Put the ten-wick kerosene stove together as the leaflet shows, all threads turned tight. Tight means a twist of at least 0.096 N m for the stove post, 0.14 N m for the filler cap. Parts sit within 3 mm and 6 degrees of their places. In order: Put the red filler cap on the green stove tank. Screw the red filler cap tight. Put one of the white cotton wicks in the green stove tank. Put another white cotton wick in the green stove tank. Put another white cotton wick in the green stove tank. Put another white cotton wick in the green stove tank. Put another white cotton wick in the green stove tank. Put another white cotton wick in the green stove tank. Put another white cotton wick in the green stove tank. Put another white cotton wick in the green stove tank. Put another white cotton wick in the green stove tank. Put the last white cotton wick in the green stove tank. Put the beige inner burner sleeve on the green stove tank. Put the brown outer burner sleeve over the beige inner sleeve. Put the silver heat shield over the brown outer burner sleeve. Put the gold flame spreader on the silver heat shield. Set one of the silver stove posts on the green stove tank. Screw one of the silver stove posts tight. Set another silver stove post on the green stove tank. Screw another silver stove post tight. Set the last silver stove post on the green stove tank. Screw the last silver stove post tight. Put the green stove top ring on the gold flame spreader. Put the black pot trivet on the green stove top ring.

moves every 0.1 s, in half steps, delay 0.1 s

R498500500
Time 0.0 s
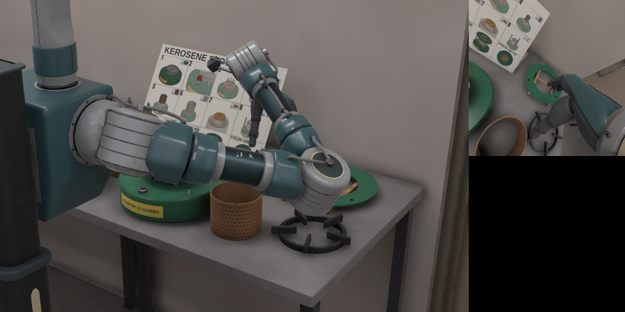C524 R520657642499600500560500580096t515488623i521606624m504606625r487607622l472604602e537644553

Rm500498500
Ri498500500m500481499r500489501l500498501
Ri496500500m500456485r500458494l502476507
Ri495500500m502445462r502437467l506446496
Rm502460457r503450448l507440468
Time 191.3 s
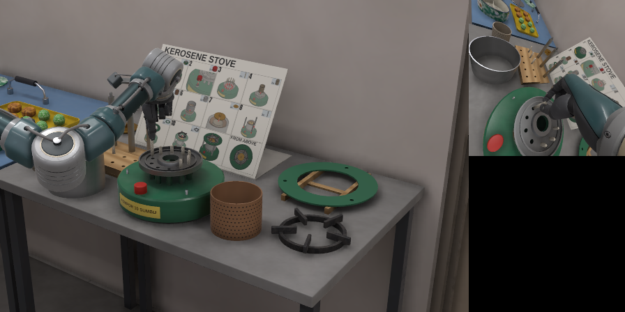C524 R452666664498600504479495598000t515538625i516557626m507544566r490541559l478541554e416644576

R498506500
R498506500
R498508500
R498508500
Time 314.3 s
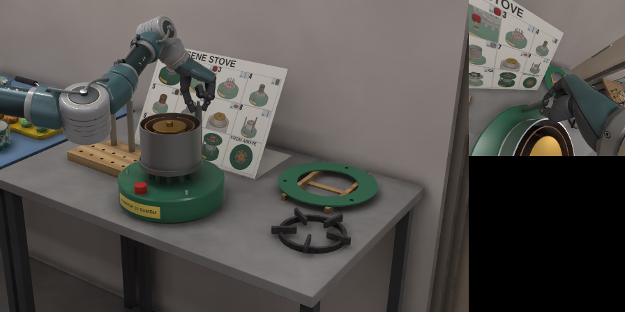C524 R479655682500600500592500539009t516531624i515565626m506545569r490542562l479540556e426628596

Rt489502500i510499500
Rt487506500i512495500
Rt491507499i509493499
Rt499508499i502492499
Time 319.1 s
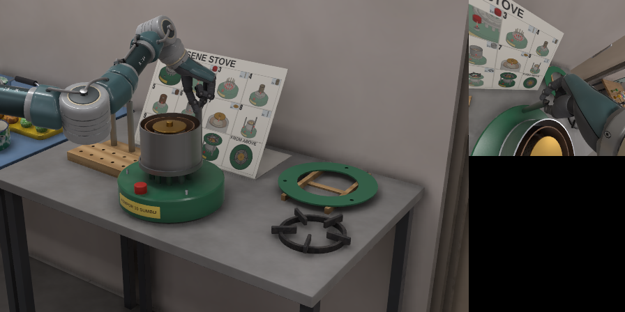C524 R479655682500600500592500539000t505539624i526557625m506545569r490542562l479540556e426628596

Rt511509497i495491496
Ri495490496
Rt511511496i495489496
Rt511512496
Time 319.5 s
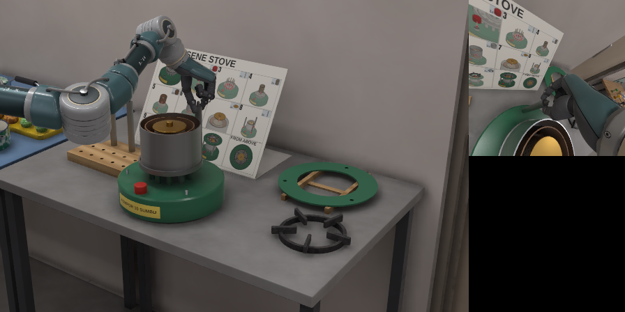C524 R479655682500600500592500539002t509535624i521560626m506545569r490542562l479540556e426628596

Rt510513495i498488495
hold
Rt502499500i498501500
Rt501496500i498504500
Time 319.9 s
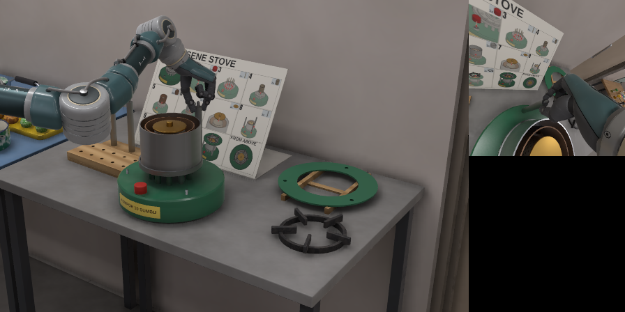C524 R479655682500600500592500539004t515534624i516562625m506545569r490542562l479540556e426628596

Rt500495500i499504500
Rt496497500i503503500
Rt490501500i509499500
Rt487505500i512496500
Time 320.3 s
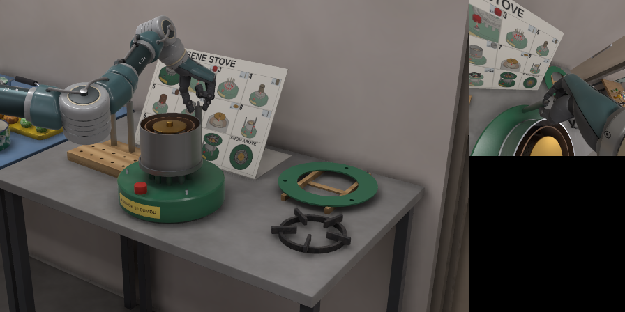C524 R479655682500600500592500539011t513529625i517566625m506545569r490542562l479540556e426628596

Rt489507500i510494500
Rt497508499i503493499
Rt506511499i497489498
Rt511513498i494487496
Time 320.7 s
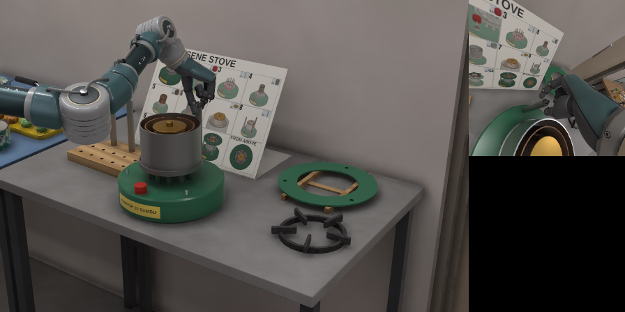C524 R479655682500600500592500539000t502537624i528558625m506545569r490542562l479540556e426628596

Rt511507499i495491497
Rt511507499
Rt511507498i496491497
Rt511509497i496491496
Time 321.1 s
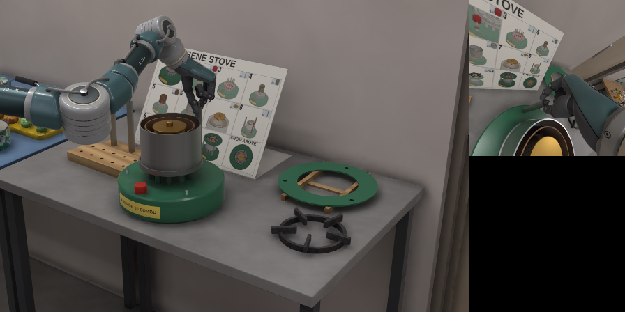C524 R479655682500600500592500539000t506538625i525558625m506545569r490542562l479540556e426628596

Ri495490495
Rt511511496i495489495
Ri496489496
Rt510513495i497488496
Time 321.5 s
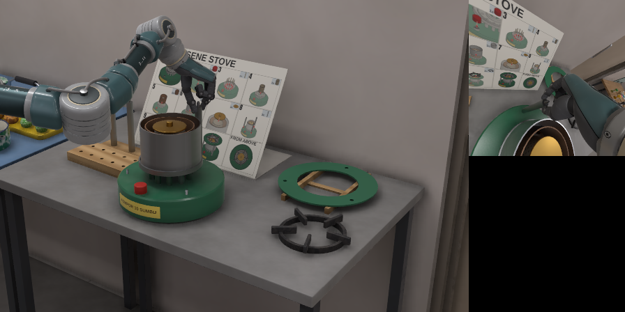C524 R479655682500600500592500539003t510535625i519561625m506545569r490542562l479540556e426628596

hold
Rt503499500i498500500
Rt501497500i499503500
Rt501495500i499504500
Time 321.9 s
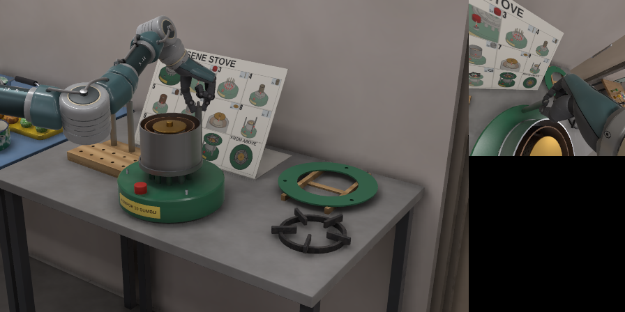C524 R479655682500600500592500539006t515533625i515563626m506545569r490542562l479540556e426628596

Rt499497499i502503499
Rt493499500i507501500
Rt488503500i512497500
Rt487506500i511494500
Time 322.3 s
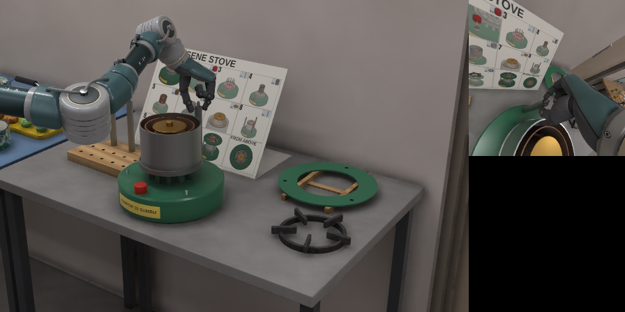C524 R479655682500600500592500539011t511530624i520566625m506545569r490542562l479540556e426628596

Rt493508499i506493499
Rt502510499i499491498
Rt509512498i495488497
Rt510512498i494488496
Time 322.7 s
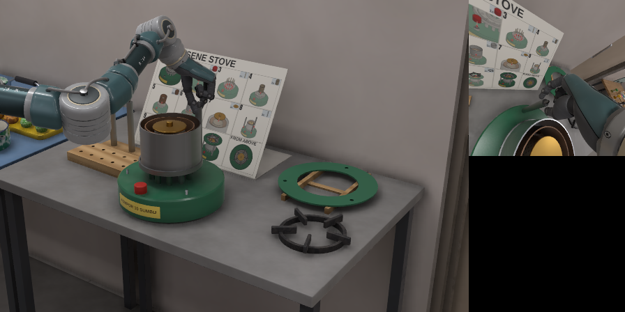C524 R479655682500600500592500539000t503539624i527557624m506545569r490542562l479540556e426628596

Rt511507499i495492497
hold
Rt512507498i496492497
Rt511509497i495491496
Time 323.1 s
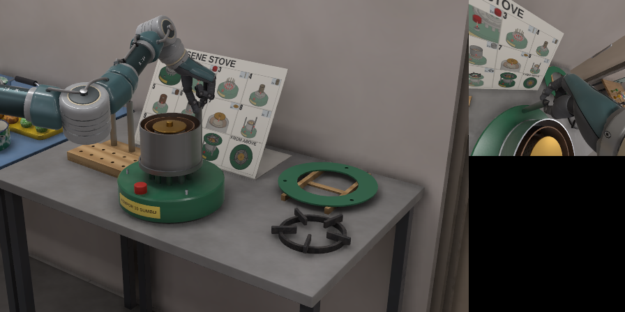C524 R479655682500600500592500539000t506538624i524558625m506545569r490542562l479540556e426628596

Rt511510497i495490496
Rt511511496i496489496
Rt510513495i497488495
Ri498487496
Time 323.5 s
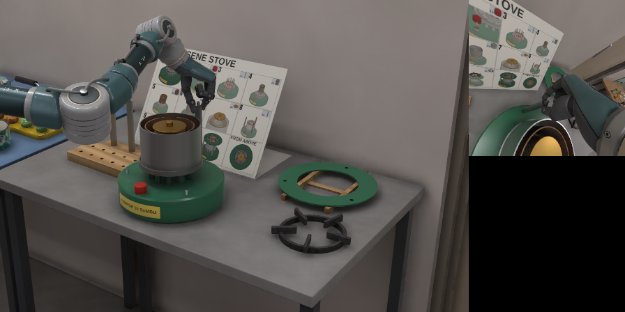C524 R479655682500600500592500539003t512535625i519561626m506545569r490542562l479540556e426628596

hold
Rt502498500i499502500
Rt501495500i500504500
Rt499495500
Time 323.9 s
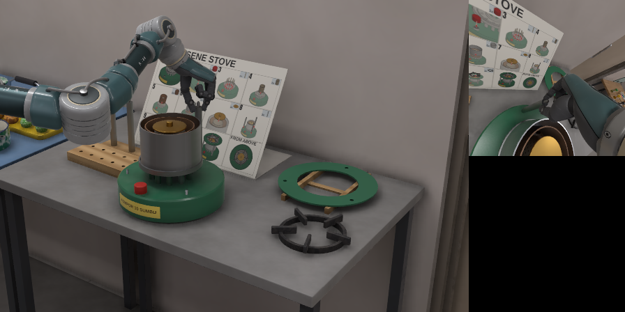C524 R479655682500600500592500539006t516533625i515563626m506545569r490542562l479540556e426628596

Rt495498500i505502500
Rt489502500i510499500
Rt487506500i512495500
Rt490507499i508493499
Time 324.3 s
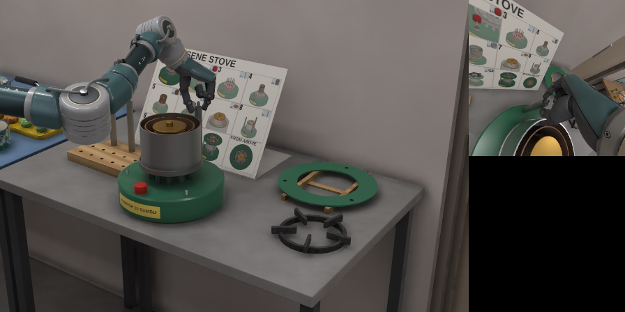C524 R479655682500600500592500539009t508531625i523565626m506545569r490542562l479540556e426628596

Rt499508499i502492498
Rt506511499i496489498
Rt510512498i494488496
Rt511507499i495491497
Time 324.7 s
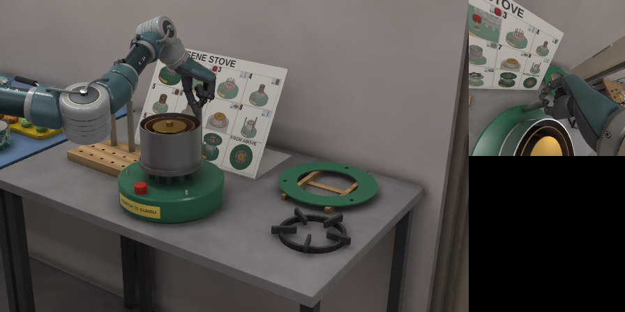C524 R479655682500600500592500539000t504539624i527557625m506545569r490542562l479540556e426628596

Rt511507499
Rt511508498i496492496
Rt511509497i495491496
Rt511510497i495490496
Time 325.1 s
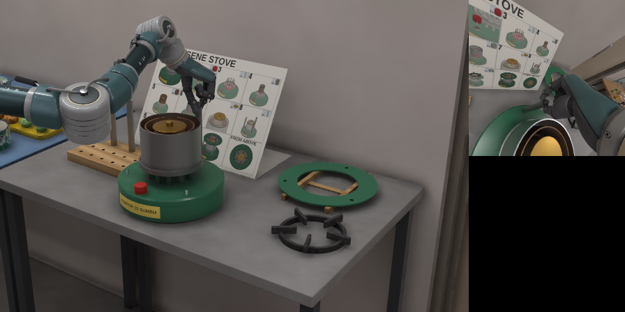C524 R479655682500600500592500539000t506537624i524558625m506545569r490542562l479540556e426628596

Rt511511496i495489496
Rt510512496i496489496
Rt510513495
hold
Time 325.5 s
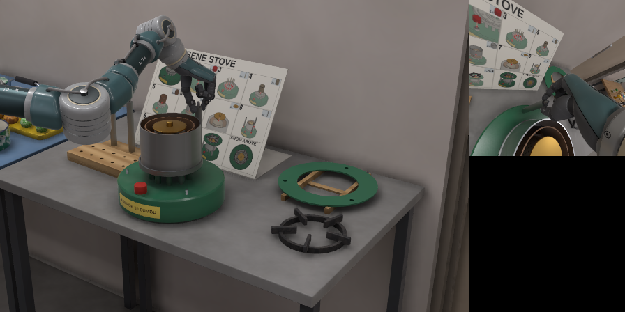C524 R479655682500600500592500539004t512534625i518561626m506545569r490542562l479540556e426628596

Rt503499500i498501500
Rt501496500i498504500
Rt501496500i499504500
Rt497497499i502503499
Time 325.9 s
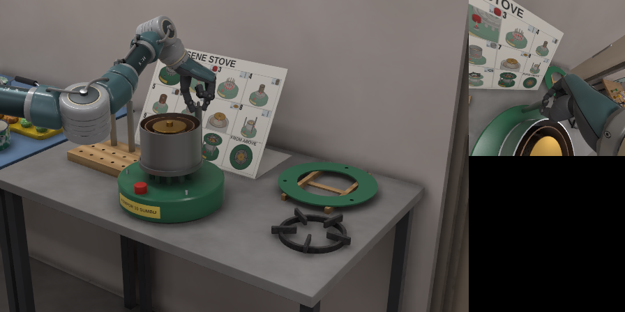C524 R479655682500600500592500539008t516531625i515564626m506545569r490542562l479540556e426628596

Rt491500500i508500500
Rt487504500i512496500
Rt488507500i511494500
Rt495508499i504493499
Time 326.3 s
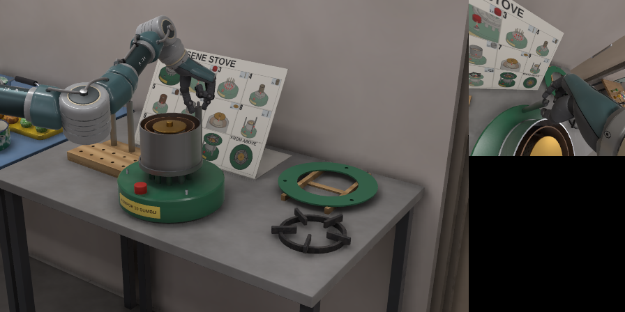C524 R479655682500600500592500539007t505532625i526563626m506545569r490542562l479540556e426628596

Rt504510499i498490498
Rt510512498i494488496
Rt512508499i495491497
hold
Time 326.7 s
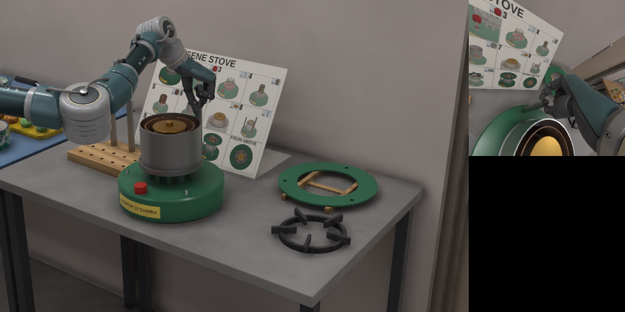C524 R479655682500600500592500539000t504539624i526557625m506545569r490542562l479540556e426628596

Ri496491497
Rt511508498i496491497
Rt511509497i495490496
Rt512510496i495490495
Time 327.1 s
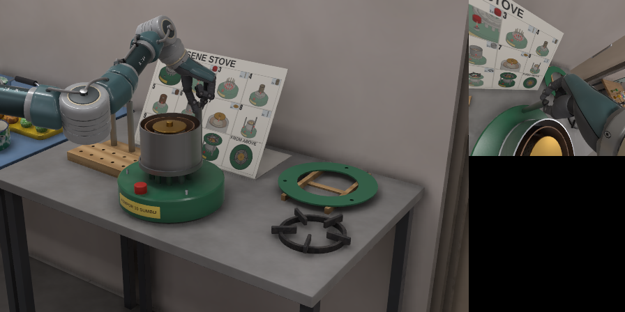C524 R479655682500600500592500539000t507537624i524559626m506545569r490542562l479540556e426628596

Ri495489496
Rt511512495
Ri498487496
Rt504513495
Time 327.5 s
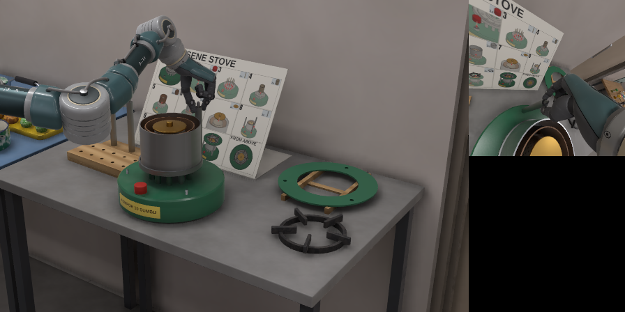C524 R479655682500600500592500539004t514534624i517562626m506545569r490542562l479540556e426628596

Rt502508497i500492497
Rt501500499i500501499
Rt501495500i499505500
hold
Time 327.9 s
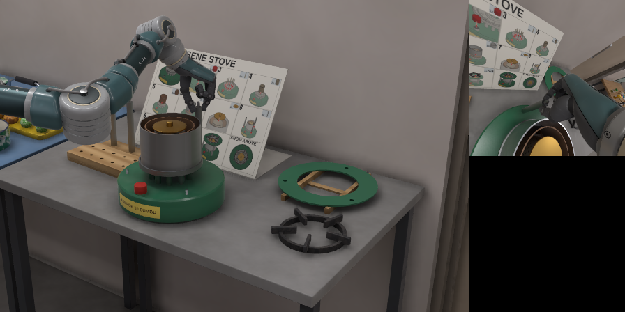C524 R479655682500600500592500539006t515533624i516563625m506545569r490542562l479540556e426628596

hold
Ri500501500
Rt499500500i501501500
Rt499500500i500499500
Rt500499500m500500502r500500502l500500501
Rt500499500l500500502
Rm500500502
R498500500m500500502r500500502l500500502
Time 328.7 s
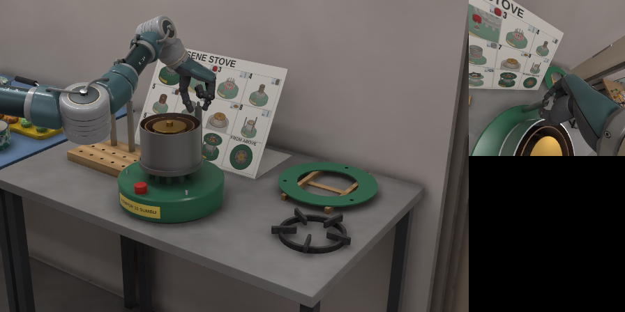C524 R479655682500600500592500539012t515528624i515566626m506544571r490542563l479540557e426628596

R500500502m500500502
Rm500500502r500499501
Rl500499501
Rr500499501
